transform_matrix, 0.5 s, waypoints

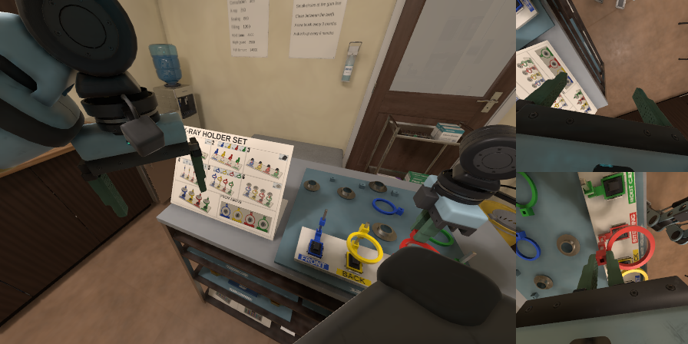R 222 -473 1017, 0 0 -100, -64 77 0, 15. L 432 5 1161, 0 0 -100, 0 100 0, 110. Base. Camera 178 -40 1357, 72 -37 -59, -45 -89 0
right matrix: -0.769 -0.639 -0.003 0.222 -0.639 0.769 -0.001 -0.473 0.003 0.001 -1.000 1.017; gripper: 0.015
left matrix: -1.000 -0.001 0.002 0.432 -0.001 1.000 -0.002 0.005 -0.002 -0.002 -1.000 1.161; gripper: 0.110
base: 0.000 0.000 0.000

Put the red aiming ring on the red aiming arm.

right matrix: -0.769 -0.639 -0.002 0.222 -0.639 0.769 -0.001 -0.473 0.003 0.000 -1.000 1.005; gripper: 0.009
